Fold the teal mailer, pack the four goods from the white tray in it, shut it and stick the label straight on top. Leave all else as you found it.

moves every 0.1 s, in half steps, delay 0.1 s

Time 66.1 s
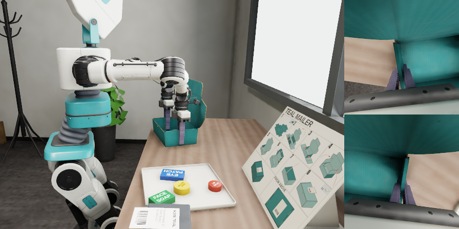C515 R510615536500600500531500405008e498519468 L491614594501600498530497405014e438526645

hold
L501502499
hold
hold
R500500500500500500512
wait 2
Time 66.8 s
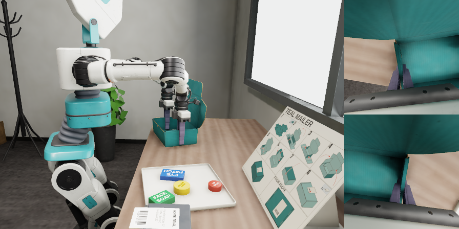C515 R510615536500600500531500405008e498519467 L491614595500600500530500405009e439526644

hold
hold
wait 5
R500478500
R500436500
R499410501
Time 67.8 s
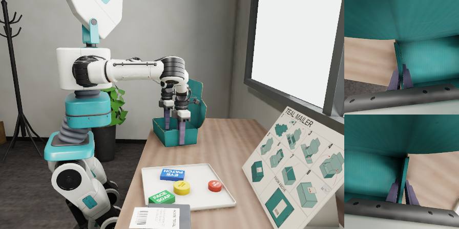C515 R510613536500600500531500405020e498518467 L491614595500600500530500405009e439526644

R493410507501498499500e493450490
R487430526507488493480
R477458552516476482500
R465480574525466476500
R461490586527460473500
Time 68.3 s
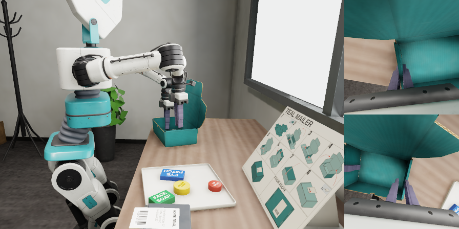C515 R507593542507599507540504408020e497507465 L491614595500600500530500405009e439526644

R458494592529458472500e502498521
R456494592529458472500
R454492591529456472500
R454492591529456472500
R453490592530458471500e506526532
